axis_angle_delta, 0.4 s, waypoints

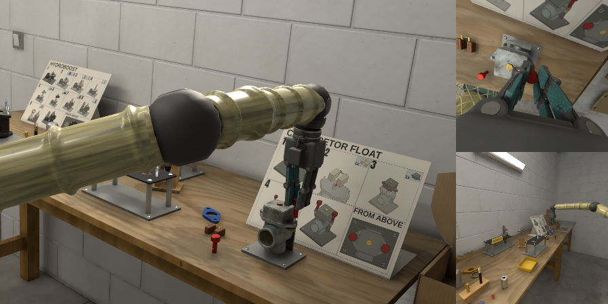R 945 -248 163, 0 1 -100, 34 -94 -1, 18. Base. Camera 117 -1130 595, 55 79 -27, 83 -55 9

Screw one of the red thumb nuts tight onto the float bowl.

position: 0.0 0.0 -0.8; gripper: 0.9
base: 0.0 0.0 0.0
